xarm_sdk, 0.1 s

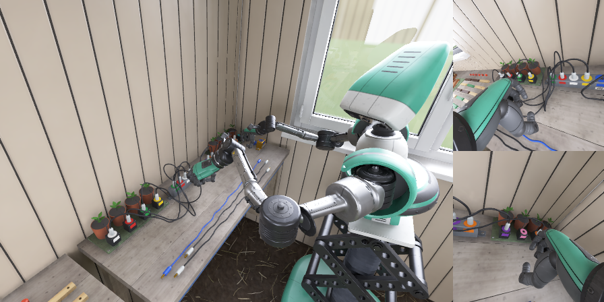R 648 -188 95, 21 7 -98, 86 -48 15, 18, tips 17 24 106, 17 70 108, 6 43 74, -10 40 66, -21 39 59. L 614 264 139, 16 -13 -98, -77 -63 -5, 19, tips 17 -23 107, 17 -70 108, 7 -44 74, -10 -41 66, -22 -39 59. Base. Camera 148 883 734, 43 -75 -50, -86 -52 3
right.set_servo_cartesian([648.5, -187.5, 94.6, 171.1, -9.3, 62.2])
right.set_gripper_position(156)
right.move_thumb(17.0, 24.0, 106.1)
right.move_index(16.8, 69.8, 107.9)
right.move_middle(6.3, 43.4, 74.2)
right.move_ring(-9.6, 39.9, 66.0)
right.move_little(-21.3, 39.2, 59.5)
left.set_servo_cartesian([613.9, 264.0, 139.1, -177.3, -11.7, -51.3])
left.set_gripper_position(165)
left.move_thumb(17.1, -23.3, 106.6)
left.move_index(16.8, -70.3, 107.9)
left.move_middle(6.6, -43.7, 74.2)
left.move_ring(-9.9, -40.6, 65.9)
left.move_little(-21.6, -39.1, 59.5)
base.move(0.0, 0.0, 0.0)

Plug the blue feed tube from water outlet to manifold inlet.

right.set_servo_cartesian([632.8, -191.1, 89.9, 171.8, -0.9, 66.6])
right.set_gripper_position(158)
right.move_thumb(17.0, 23.8, 106.1)
right.move_index(16.6, 69.8, 107.9)
right.move_middle(6.1, 43.4, 74.7)
right.move_ring(-9.6, 39.8, 66.0)
right.move_little(-20.6, 39.3, 59.3)
left.set_servo_cartesian([603.0, 315.0, 134.4, -178.7, -3.1, -55.1])
left.set_gripper_position(170)
left.move_thumb(17.1, -23.2, 106.6)
left.move_index(16.6, -70.8, 107.9)
left.move_ring(-10.0, -40.9, 65.4)
left.move_little(-21.4, -39.1, 59.6)
base.move(0.2, 0.1, 0.0)
